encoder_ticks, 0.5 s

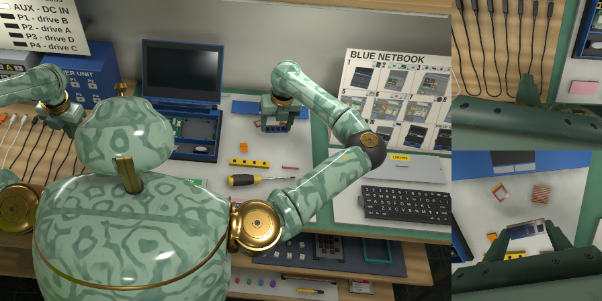R joints 118 55 -101 99 131 -107 69, 540 -305 913, 1 0 -100, 14 -99 0, 66. L joints 134 67 -103 132 141 -111 90, 405 268 968, 6 -1 -100, -17 -99 0, 0. Torso joints 206. Base. Camera -261 -186 1842, 60 2 -80, 8 -100 3
3391,2677,895,3179,3538,835,2834,66,3576,2807,875,3548,3657,784,3077,0,206,0,0,2048

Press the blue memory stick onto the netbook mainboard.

3339,2565,968,3203,3539,811,2555,56,3576,2807,875,3548,3657,784,3077,0,206,0,0,2048
